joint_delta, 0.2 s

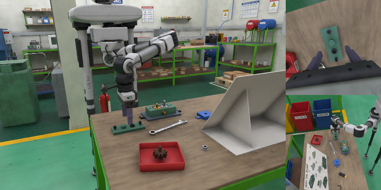R joints -51 106 97 116 79 77 -153, 679 -46 59, 1 0 -100, -100 0 -1, 74. Torso joints 628. Base. Camera 1435 -237 414, -90 31 -31, 34 94 -3

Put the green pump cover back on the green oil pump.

R505491515498514491498500 B500500500
